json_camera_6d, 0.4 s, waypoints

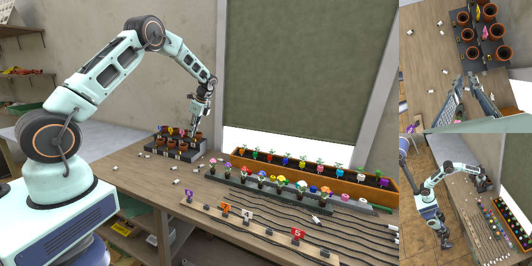R -38 -3 976, -27 81 52, 49 -35 80, 16. Base. Camera 516, -1 -94 -35
{"arm": {"position": [-0.038, -0.003, 0.976], "rotation": [-0.831, -0.465, 0.304, 0.488, -0.350, 0.799], "gripper": 0.016}, "base": [0.000, 0.000, 0.000]}

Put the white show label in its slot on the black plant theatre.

{"arm": {"position": [0.024, 0.058, 0.852], "rotation": [-0.835, -0.449, 0.320, 0.488, -0.333, 0.807], "gripper": 0.016}, "base": [0.000, 0.000, 0.000]}
